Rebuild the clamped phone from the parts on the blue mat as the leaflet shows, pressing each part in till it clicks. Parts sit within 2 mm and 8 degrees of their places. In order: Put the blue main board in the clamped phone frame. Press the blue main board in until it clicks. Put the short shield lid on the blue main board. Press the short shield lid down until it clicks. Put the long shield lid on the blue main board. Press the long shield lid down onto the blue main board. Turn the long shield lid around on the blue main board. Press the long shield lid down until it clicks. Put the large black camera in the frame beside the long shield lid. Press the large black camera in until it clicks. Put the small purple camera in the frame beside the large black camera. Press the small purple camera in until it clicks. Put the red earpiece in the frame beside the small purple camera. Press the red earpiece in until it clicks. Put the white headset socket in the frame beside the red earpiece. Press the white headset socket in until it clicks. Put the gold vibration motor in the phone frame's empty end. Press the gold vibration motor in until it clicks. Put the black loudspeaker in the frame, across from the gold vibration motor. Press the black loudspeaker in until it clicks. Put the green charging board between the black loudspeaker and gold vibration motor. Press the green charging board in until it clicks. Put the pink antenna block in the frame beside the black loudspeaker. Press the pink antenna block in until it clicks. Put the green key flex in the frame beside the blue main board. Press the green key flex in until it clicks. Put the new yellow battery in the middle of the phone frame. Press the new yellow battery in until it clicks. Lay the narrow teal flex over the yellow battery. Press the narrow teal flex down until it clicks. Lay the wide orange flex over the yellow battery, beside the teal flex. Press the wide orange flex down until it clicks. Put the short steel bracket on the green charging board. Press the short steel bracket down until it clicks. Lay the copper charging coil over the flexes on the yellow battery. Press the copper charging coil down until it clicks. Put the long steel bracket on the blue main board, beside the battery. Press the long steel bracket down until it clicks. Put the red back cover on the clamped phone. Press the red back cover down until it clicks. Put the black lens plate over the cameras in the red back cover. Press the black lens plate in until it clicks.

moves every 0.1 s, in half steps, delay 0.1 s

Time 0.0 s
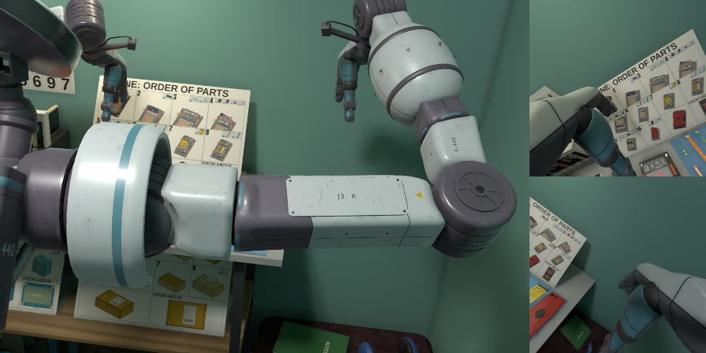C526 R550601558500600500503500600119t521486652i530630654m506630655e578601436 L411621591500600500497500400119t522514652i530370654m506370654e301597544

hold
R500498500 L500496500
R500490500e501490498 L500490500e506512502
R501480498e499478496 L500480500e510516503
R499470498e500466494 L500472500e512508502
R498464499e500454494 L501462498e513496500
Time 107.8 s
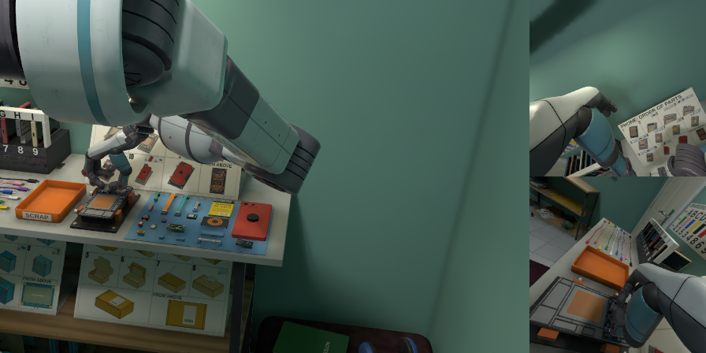C526 R409673577500600500404501529000t524543634i527574635m509554593e512607492 L411554591501600500497500400119t522514652i530370654m506370654e316555529

Rt500505500i500495500
Rt500501498i500498499
Rt501503497i501497497m500500496
Rt501503497
Rt501505498i501496498m500500496
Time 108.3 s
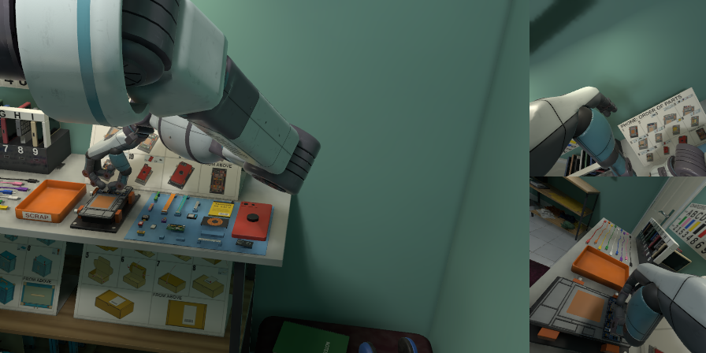C526 R409673577501600500404501529000t524545634i527572635m509555590e512607492 L411554591501600500497500400119t522514652i530370654m506370654e316555529

Rt500505498m500500496
hold
Rm500500496
hold
Rm500500496
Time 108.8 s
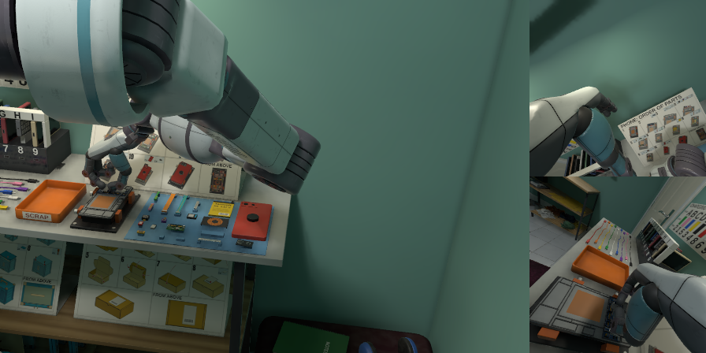C526 R409673577501600500404501529000t524545634i527572636m509555585e512607492 L411554591501600500497500400119t522514652i530370654m506370654e316555529

hold
R499498502
hold
hold
R500500500
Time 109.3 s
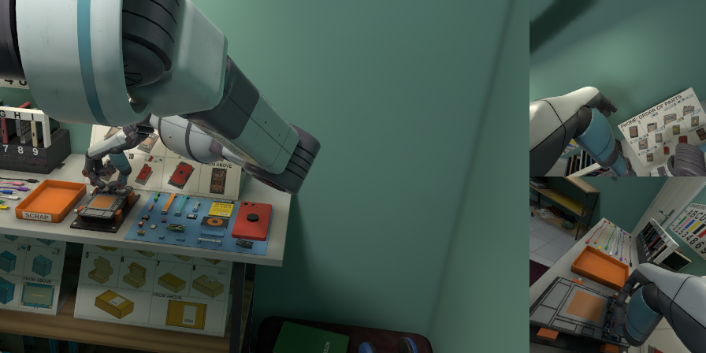C526 R409673577501600500404501529000t524545634i527572636m509555582e512607492 L411554591501600500497500400119t522514652i530370654m506370654e316555529

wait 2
R500498500
R500498500500502500500
R500496500500510500500
R501496498500522500500
R502498499500540500500
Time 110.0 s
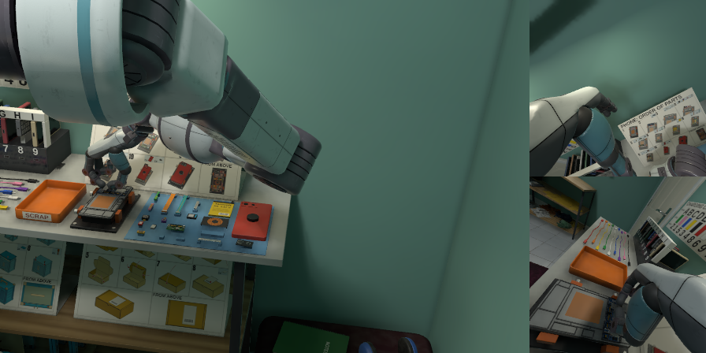C526 R409672577501600500407501537000t524545634i527572636m509555582e513608491 L411554592501600500497500400119t522514652i530370654m506370654e316555529

R504500499502556501500
R503500497502568501500
R502500494502574499500
R501500496502578499500
R501502496502578499500
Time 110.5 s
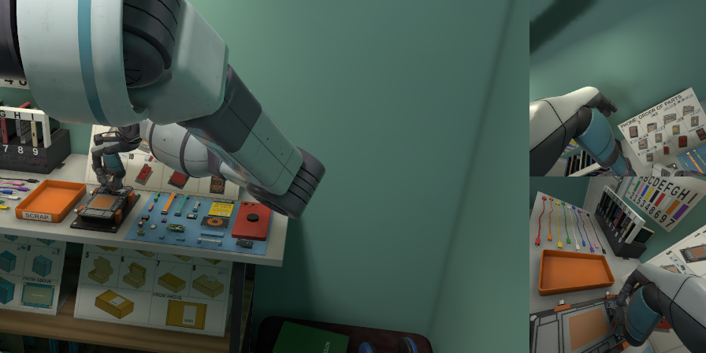C526 R410672576500600499440501580000t524545634i527572636m509555582e514615483 L411554591501600500497500400119t522514652i530370654m506370654e316555529

R501502496502576499500
R499500496502574499500
R499500496501568496500e435542487
R497502495501558496500
R497502497501544496500
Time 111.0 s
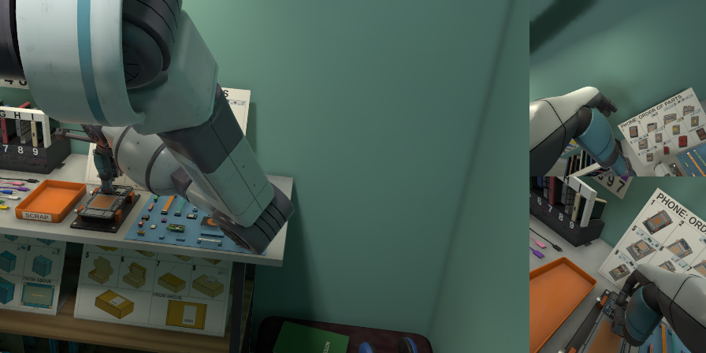C526 R410672575499600500503500600000t524545634i527572636m509555582e500629475 L411554591501600500497500400119t522514652i530370654m506370654e316555529

R499502498499530496500
R501502498499516496500
R499502498501506498500
hold
hold
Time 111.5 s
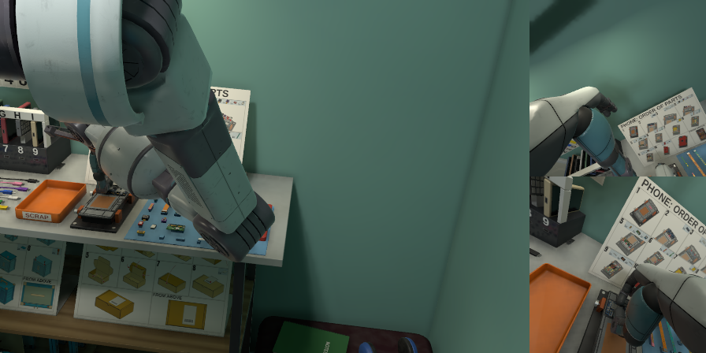C526 R410672575500600500523500597000t524545634i527572636m509555582e492633474 L411554591501600500497500400119t522514652i530370654m506370654e316555529

hold
R500502500499498498500
hold
R500504500
hold
R500504500
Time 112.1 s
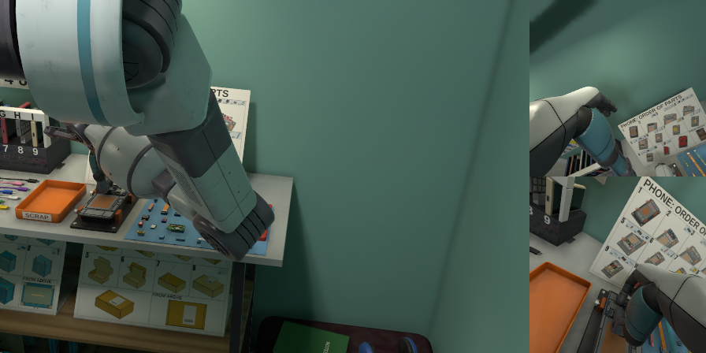C526 R410673575501600500522500598000t524545634i527572636m509555582e492633475 L411554591501600500497500400119t522514652i530370654m506370654e316555529

hold
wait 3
Rt500502499i500498499
Rt500501500i500499500
Rt500499500i500501500
hold
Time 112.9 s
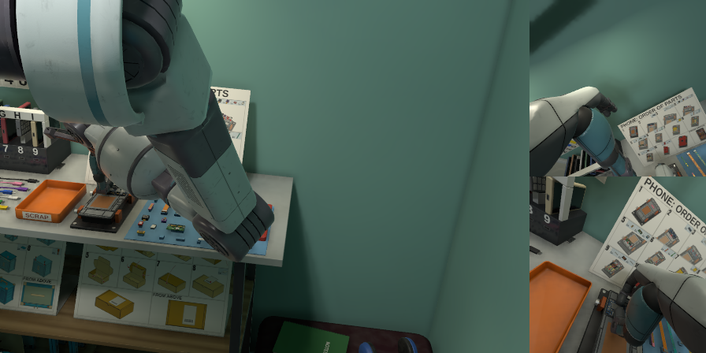C526 R410673575501600500522500598000t524545634i527572636m509555582e492633475 L411554591501600500497500400119t522514652i530370654m506370654e316555529

Rt500498500i500502500
hold
Rt500498500
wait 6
R500498500
R500492500
R501490498m500500503
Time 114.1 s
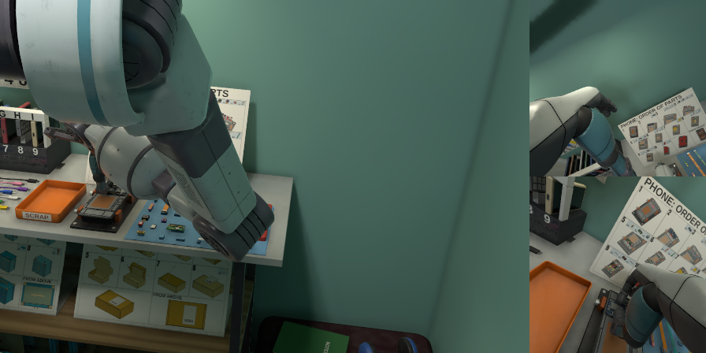C526 R410673575501600500522500598001t524543633i527574636m509555582e492633475 L411554591501600500497500400119t522514652i530370654m506370654e316555529

R500492492m500500507
R499496483498500501500m500500508
R498498480495500503500m500500507e507500496
R499500483
R499504489m500500503
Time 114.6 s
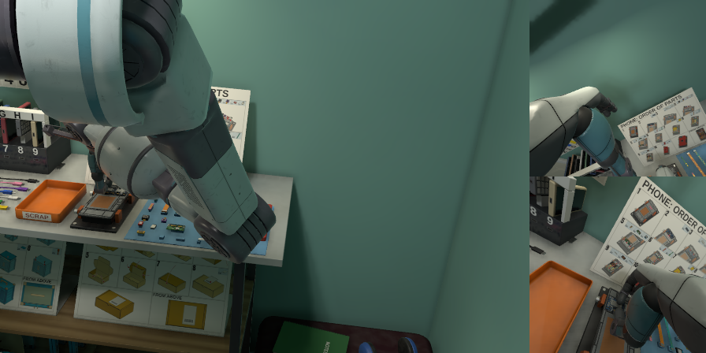C526 R409671572500600498522502598001t524543634i527574636m509554590e493633474 L411554591501600500497500400119t522514652i530370654m506370654e316555529

R499510496
R500512500
R500514500
R499518498i499500500
R499522498
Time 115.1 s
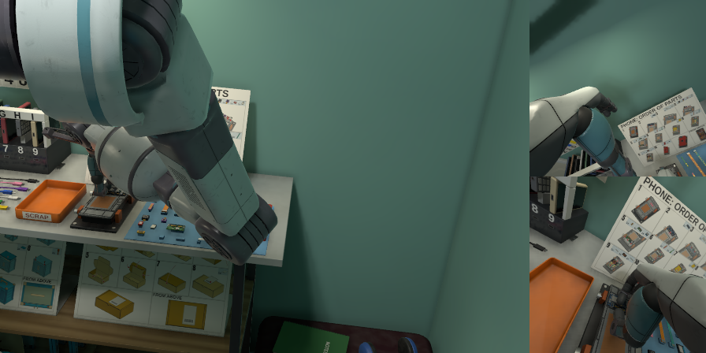C526 R410673571499600498522502597001t524543634i527573634m509554593e493633473 L411554591501600500497500400119t522514652i530370654m506370654e316555529

hold
Ri499501503
R499508496
R499500496
R501490496i499501503
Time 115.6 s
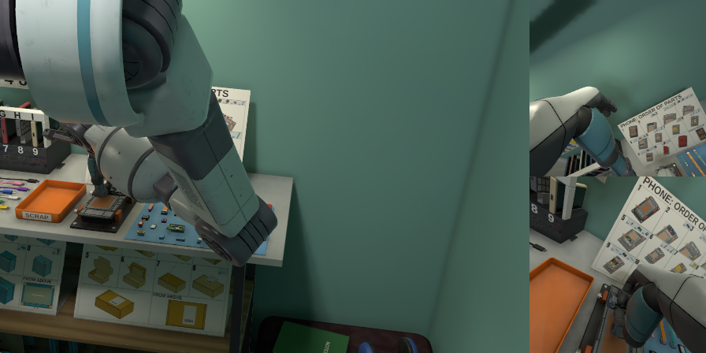C526 R409673571499600498522502597001t524543634i527574635m509554593e493634473 L411554591500600500497500400119t522514652i530370654m506370654e316555529

R503480497501500498500
R507478498504500499500
R507482498504500499500i500499499
R505492497i500499498
R502498501
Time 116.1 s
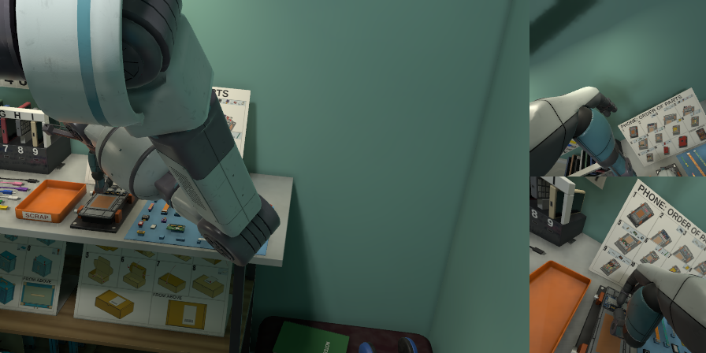C526 R411669570500600500522500598001t524543634i526574637m509554593e494633472 L411553591501600500497500400119t522514652i530370654m506370654e316555529

hold
hold
hold
hold
R512500493500486500500t500498500i500503500e530490499
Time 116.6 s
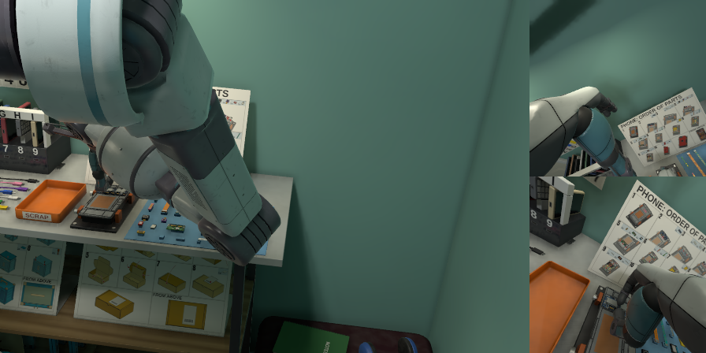C526 R411669570500600500522500598001t524543634i527573635m509554593e494633472 L411554591501600500497500400119t522514652i530370654m506370654e316555529

R524502489500470500500e561480491
R540502487500450500500e592466486
R546500485499430502500e613448486
R547498483499420502500e620432490
R545498484499416502500
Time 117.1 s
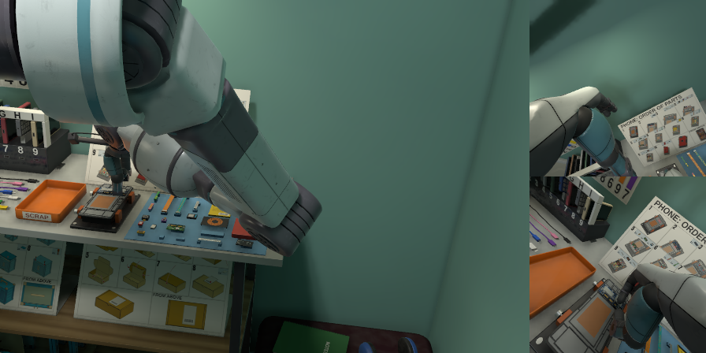C526 R420669566502600501471500596004t524541634i527576635m509554593e518622470 L411554591501600500497500400119t522514652i530370654m506370654e316555529

R540500485497416503500
R538502484497418503500
R538500486497424503500
R538502486497428503500e543432524
R536506486497434503500e530442524
